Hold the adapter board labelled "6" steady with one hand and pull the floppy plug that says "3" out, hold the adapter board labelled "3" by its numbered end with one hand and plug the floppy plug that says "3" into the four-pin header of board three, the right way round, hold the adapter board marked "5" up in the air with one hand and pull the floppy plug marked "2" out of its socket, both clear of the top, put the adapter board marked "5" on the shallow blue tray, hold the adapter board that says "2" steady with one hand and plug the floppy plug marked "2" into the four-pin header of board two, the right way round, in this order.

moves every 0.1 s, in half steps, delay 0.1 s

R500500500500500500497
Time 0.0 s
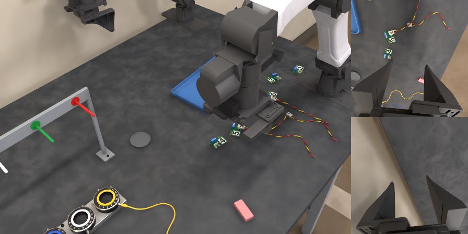C543 R439638498503600502566499425075 L536639386500600501566501425075

R502502492500490500500
R503504482499476502496
R506506473499462504500
R508508467499452504497
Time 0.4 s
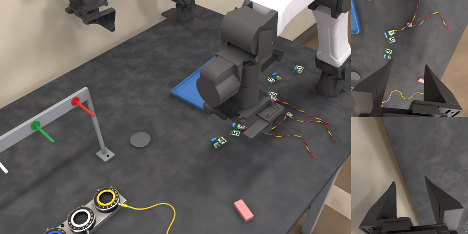C543 R440638496502600502573499431068 L536639386500600501566501425075

R510510461499444502500
R511512457499438502496
R515514450499434504500
R519512445499430504497
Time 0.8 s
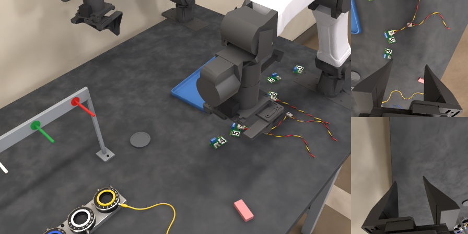C543 R442639489501600501593500463061 L536639386500600501566501425075

R527512439501428504500
R534512437501428504496
R545512434499428504500
R555510431499428504497
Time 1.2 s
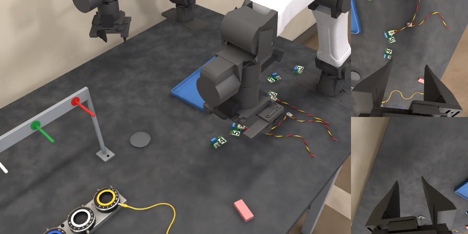C543 R449641478498600501599502510054 L536639386500600501566501425075

R565512432501426504500
R572514434501426504497 L500500500500500500491
R576514436501428504500 L503494490501492502500
R584518438501428504496 L506484475502478507487
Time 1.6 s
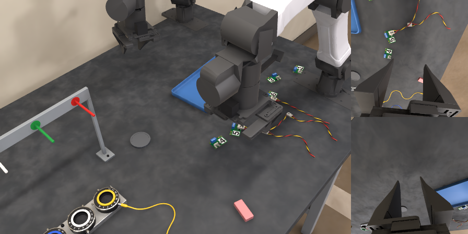C543 R462642466496600497583505556048 L536639386500600501566501425066

R592520438503428505500 L507472458505464512500
R596518439503428505497 L508466448504458514491
R601518445503428505500 L517462453508452515500
R602514448501428504497 L525456472510446516492
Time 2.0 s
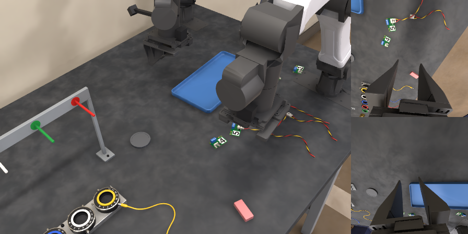C543 R480644454496600496547506588041 L538633378492600502581508442049

R606512449498430506500 L537462503517440512500
R609514450498432506500 L545472537525438508491
R612514457499434504500 L548478563529438507500
R614514464501436504500 L544482574530438505491
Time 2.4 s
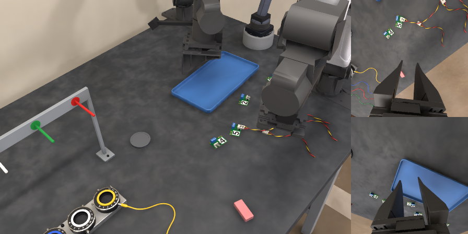C543 R500646446496600493502507600038 L545628380484598510596518480032

R618510471500438506500 L539490579528440504500
R621508474500440506500 L536498582528440504495
R619506480501442504500 L530502587528442504500
R614510483501444504500 L524506591528444504500
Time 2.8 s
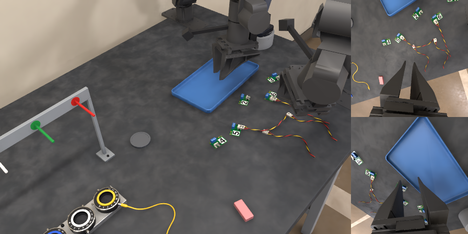C543 R523647440496600491462507592038 L553627395476595521595520523018

R604514488500450506500 L516510591526452504500
R597516492500454506500 L510516589522460503500
R589514498503458505500 L507518580518468501500
R584512500501462504500 L507522573516474501500
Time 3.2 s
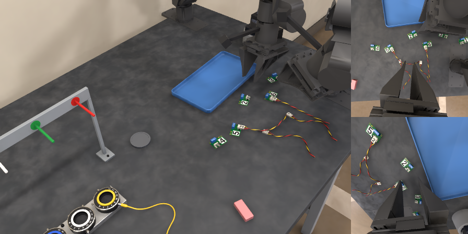C543 R543649438497599489435507575038 L556629413467590528584514553018

R575512502501468504500 L505524564515480500500
R563514505501472504500 L506524556513482500500
R551514505501476504500 L505520544510484501500
R540512506501480504500 L506518535508488500500
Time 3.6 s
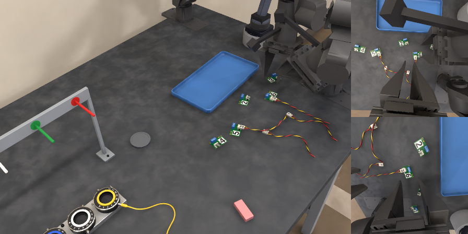C543 R556650439498599488421506561038 L558633425464588532575507565018

R528510504501486502500 L503514524506492502500
L500508513
R506508502501496502500
hold
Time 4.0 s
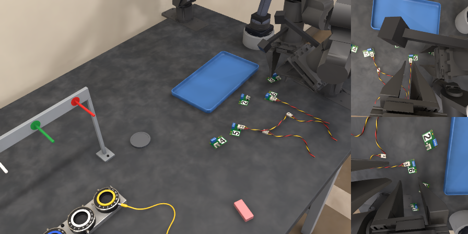C543 R560650439499599488417506555038 L559635429462586533572505569018

hold
R502506501 L495486496498498501500
R499506502502500501500 L492466485494498505500
R498506501 L487446475488500507500
R501508502 L486436471485500508500
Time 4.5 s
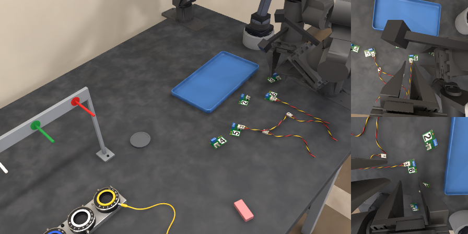C543 R560650439498599488417506555038 L558633428462587532572506569018

R498518501506498502500 L492460479
R486530498511498504500 L504500495498498499500
R488534498513496504500 L510528507504498495500
R490528497511498504500 L512536514507498492500
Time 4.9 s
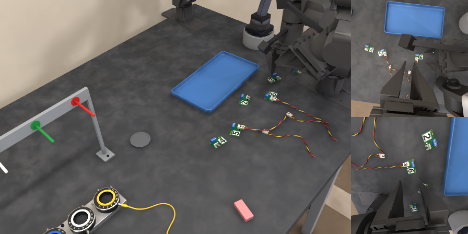C543 R559652439498600490416503555038 L557626424459587526571513569018

L509528513506498494500
R496510499 L506516506
hold
hold
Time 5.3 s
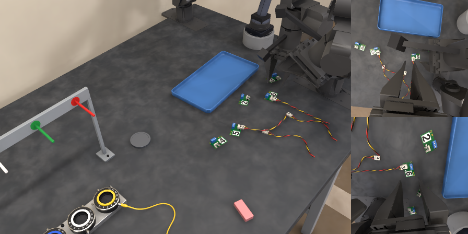C543 R559654439496600494416500554038 L558631426462588529571508570018

R496512501 L499502498
R496522501506502500500 L490500486
R495534503509506499500 L483498474500500500500
R493540502509506499500 L479498466
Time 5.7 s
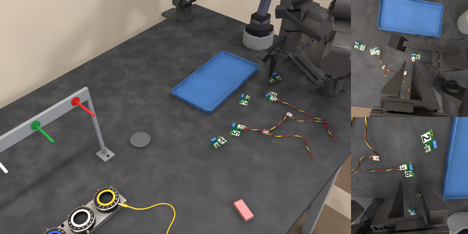C543 R558656439496600495416499554038 L558631425462587530571507570018

R494542500507504498500 L480498469
R496536501 L487498479
R498530501504502499500
R497524503
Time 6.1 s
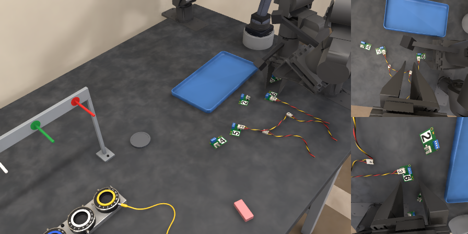C543 R558660439498600498417499556038 L555631420462587530571507570018

hold
hold
hold
R505518504504498501500
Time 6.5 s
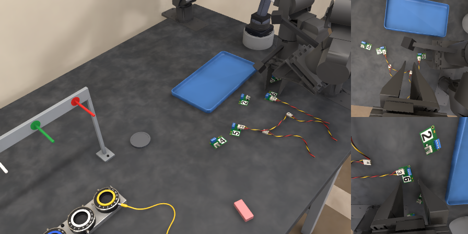C543 R558662439498600499417499556038 L555631420462587530571507570018

R512522508
R509520505
R507514504502498501500
hold
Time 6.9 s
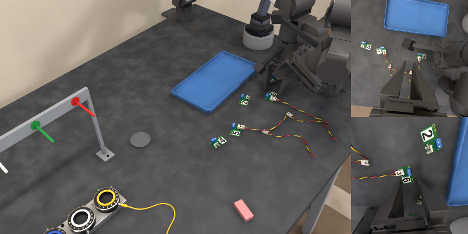C543 R559663440497600500417498556038 L555631420462587530571507570018

hold
R507514504502498501462
hold
hold
hold
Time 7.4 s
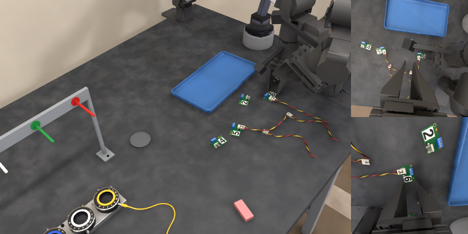C543 R559663440497600499417498556024 L555631420462587530571507570018

R503510503
R496486501499502498500
R489462495495508494500
R492460493491512489500
R491468489486514485500 L497502497
R490474486482516482500 L499520504
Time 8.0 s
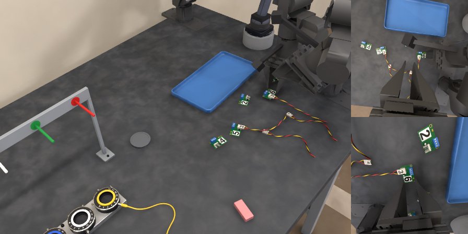C543 R558661439500600498420502559024 L555631420462587530571507570018

R489476488481516481500 L500544513
R487480494482516482500 L501564523502502501500
R487488500486514485500 L500568527502502501500
R489498501489510488500 L502566528
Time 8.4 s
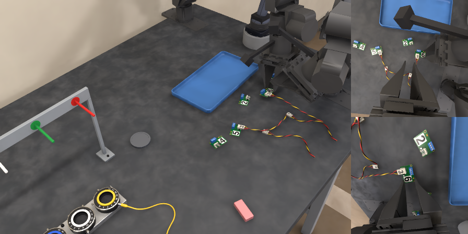C543 R556658438510599486427517566024 L555640423462587531572507569018

R491508503493508489500 L504560528502500501500
R493520504 L504554528
R496528507501504498500 L503544524
R495528509506502502500 L504536520501500502500
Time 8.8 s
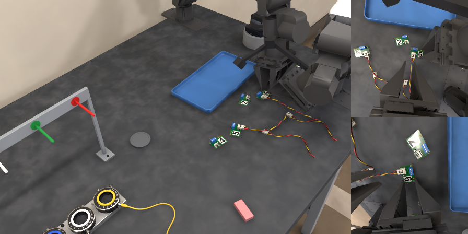C543 R555662439514598483430522568024 L556652428463587531572506569018

R491534516510502501500 L505526516
R492536519 L503514511
L500506506501502502500
hold
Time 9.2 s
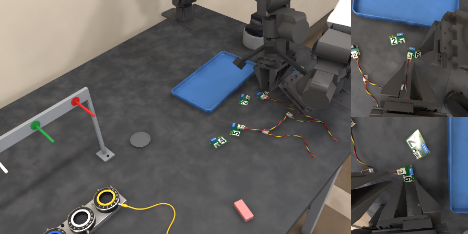C543 R555663439514597483430522568024 L557656430462587532572506570018

hold
L493506508504502501500
L488512511506502502500
L490518514
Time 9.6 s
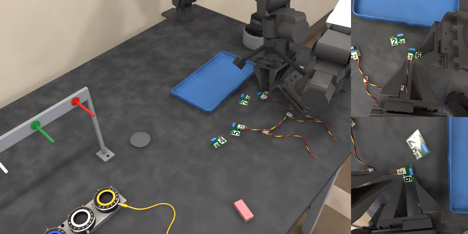C543 R555663439514597483430522568024 L556657430462587533572506569018

L492518512
L497516510
L498512508504500501500
L498508506
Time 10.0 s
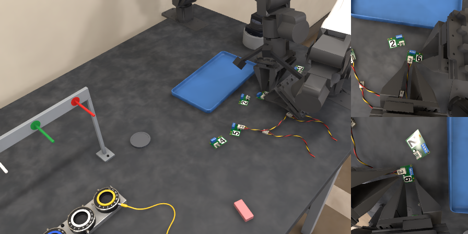C543 R555663439514597483430522568024 L555660432462586533573505569018

hold
hold
hold
L501502504502500501482
hold
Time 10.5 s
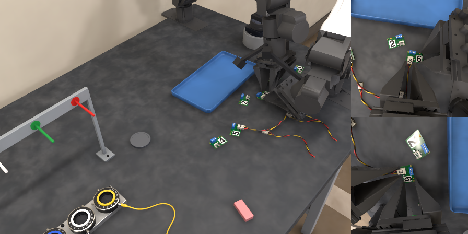C543 R555663439514597483430522568024 L555660432462586534573505569018

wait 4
R466566565534506512500 L501506490494498498500
R441594610554512523500 L505508476489496496500
R421614643568516529500 L508510467483496493500
R407628666579520535500 L510512459480496490500
R405632674583520536500 L512514454480496490500
R409628669579518535500 L515512450
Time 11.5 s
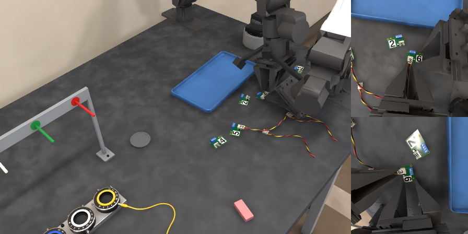C543 R554663440513598484430520569024 L555660431462587533572506569009

R424612640566514529500 L520508456486498491500
R445594604552510520500 L519502464491500495500
R468566563534504512500 L519498481499502498500
R490536526515498505500 L519494493504502499500
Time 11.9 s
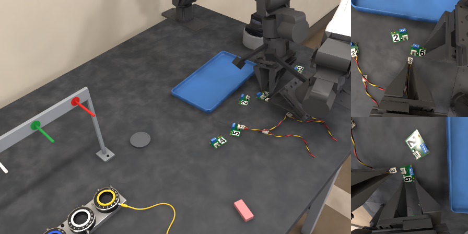C543 R554663440513598483431521569024 L557660427462587531572507570009

R495528517511498504500 L513496498504500499500
hold
R492530520
L499498496
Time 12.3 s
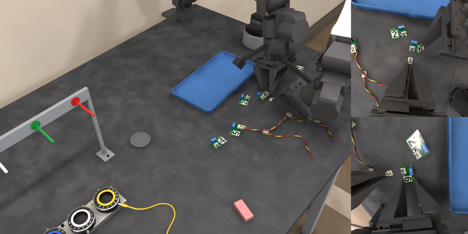C543 R555663439514597482430523568024 L560659427462587533572505569009

R490530520511500504500
R492530520
R497526518
R499514510508498507500 L499500496
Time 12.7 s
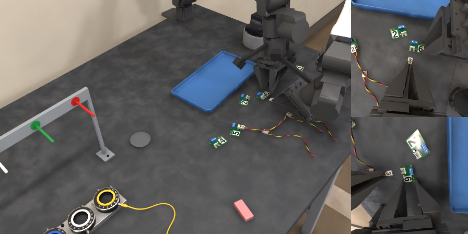C543 R555663439514597482430523568024 L560659426462587533572505569009

R503504503508498509500
R506502502509500511500 L499500496
R506502502511500512500
R506502502513500512500
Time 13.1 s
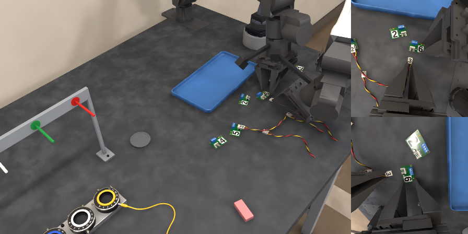C543 R555663439509599487429516569024 L560660426463587533572505569009

R504502501511500512500
R502504501511500512500
R499506502511500512500
R500508500509500511500
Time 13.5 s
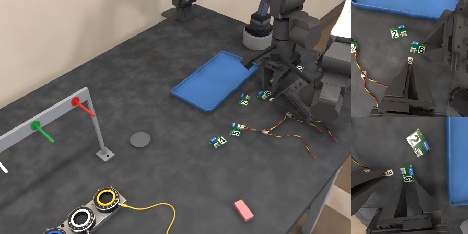C543 R556662439502600494428506569024 L560660426463587533572505569009

R499510502507500511500
R499510504508500509500
R498512506506500506500
R500514506506500506500
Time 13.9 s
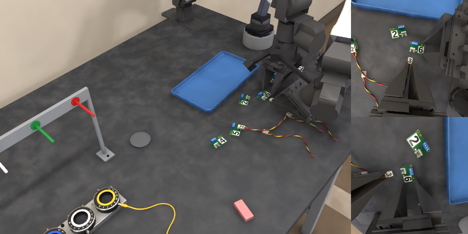C543 R555662439497600499428499569024 L560660426463587533572505569009

R500516506505500506511
hold
R499514504503502503500
hold
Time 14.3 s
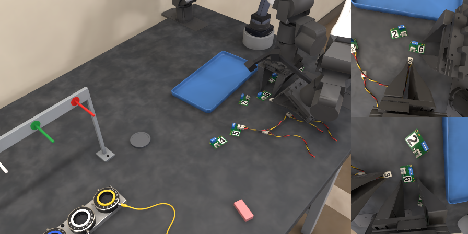C543 R555663440495600500428497569035 L560660426463587533572505569009

hold
hold
R501506504
R496478511502500501500
R487454515500506500500
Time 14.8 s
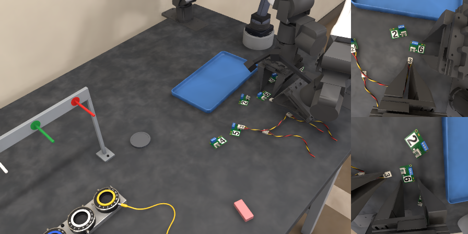C543 R555662440495600501428496569035 L560660426463587533572505569009

R468442517499524498500
R449442518497542495500
R431448519495558494500
R427458519495568494500
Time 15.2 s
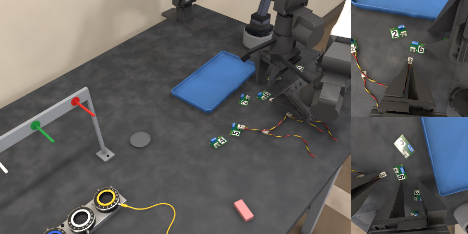C543 R549656443496600503438495578035 L560660426463587533572505569009

R428468524497572495500
R435476528499574496500
R446478532501574496500
R458480533501576496500 L498496499498504499500
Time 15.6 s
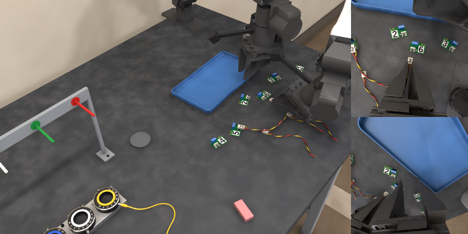C543 R536651448499600503480497598035 L560660426463587533572505569009

R471482533501576496500 L499486510496516501500
R479484533501576496503 L502476520496530499500
R487488529501574496500 L506476527496542499500
R494490527503574497500 L510480530498546499500
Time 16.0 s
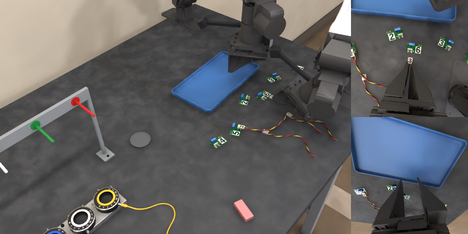C543 R529649454502600505530495595037 L560658429466587536578505562009

R503492526505574497500 L512488535499548498500
R508492523504576499500 L514492536499548498500
R510492522504574499500 L514496529499546498500
R513492519504576499500 L516502524501542498500
